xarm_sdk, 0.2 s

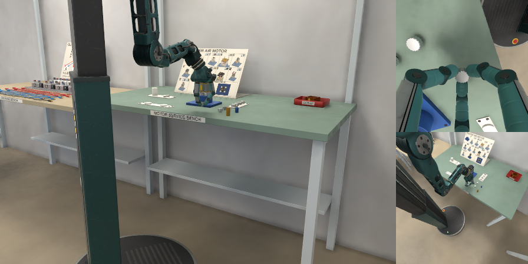R 367 152 897, 0 0 -100, -93 36 0, 16, tips 0 -16 151, 14 8 151, -14 8 151. Base. Camera -227 -1204 1166, 38 89 -26, 92 -39 0
arm.set_servo_cartesian([367.4, 151.9, 896.6, -179.9, 0.2, -110.9])
arm.set_gripper_position(89)
arm.move_thumb(0.0, -15.6, 151.2)
arm.move_index(13.8, 8.0, 151.4)
arm.move_middle(-14.4, 8.3, 151.4)
base.move(0.0, 0.0, 0.0)

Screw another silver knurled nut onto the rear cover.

arm.set_servo_cartesian([368.7, 156.6, 953.6, -179.9, 0.2, -102.4])
arm.set_gripper_position(3)
arm.move_thumb(0.0, -5.6, 146.3)
arm.move_index(-0.3, -0.5, 143.3)
arm.move_middle(-0.3, -0.2, 143.3)
